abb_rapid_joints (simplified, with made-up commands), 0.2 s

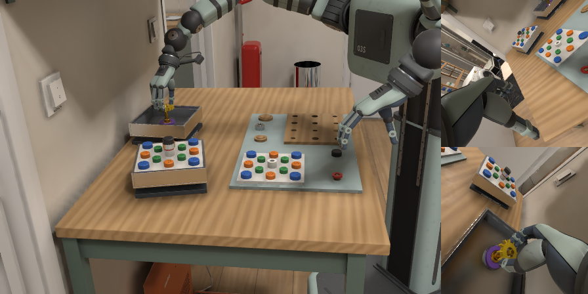R joints 120 41 27 74 11 -28 -73, 615 -324 100, -1 0 -100, 82 57 -1, 34, tips 13 16 105, 20 63 106, 5 63 106, -8 34 53. L joints 143 0 -59 124 -68 -7 -49, 414 338 183, 1 0 -100, -90 44 -1, 81, tips 13 10 103, 18 -89 104, 3 -89 105, -11 -90 102. Torso joints 735. Base. Camera 1006 1014 563, -35 -84 -40, -91 41 -5
T_ROB_R: MoveAbsJ [119.7,41.5,26.7,73.7,11.4,-27.9,-72.6], v10, fine, tool0;
T_ROB_R: g_MoveTo 34.5;
T_ROB_R: Set_thumb [13.0,16.0,104.9];
T_ROB_R: Set_index [19.7,62.7,105.5];
T_ROB_R: Set_middle [5.3,63.4,105.7];
T_ROB_R: Set_ring [-8.3,33.6,53.5];
T_ROB_L: MoveAbsJ [143.0,-0.2,-59.0,123.8,-68.2,-6.8,-49.1], v10, fine, tool0;
T_ROB_L: g_MoveTo 80.6;
T_ROB_L: Set_thumb [12.6,10.3,103.3];
T_ROB_L: Set_index [17.8,-89.0,104.3];
T_ROB_L: Set_middle [3.3,-89.5,105.3];
T_ROB_L: Set_ring [-10.6,-90.1,102.1];
Set_torso [734.8];
Set_base [0.0,0.0,0.0];

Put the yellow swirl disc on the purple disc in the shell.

T_ROB_R: MoveAbsJ [116.4,41.5,26.9,73.1,9.2,-26.1,-72.8], v150, fine, tool0;
T_ROB_R: g_MoveTo 32.4;
T_ROB_R: Set_thumb [13.0,18.2,104.7];
T_ROB_R: Set_index [20.3,62.5,105.5];
T_ROB_R: Set_middle [5.0,61.8,105.3];
T_ROB_R: Set_ring [-8.3,34.2,53.0];
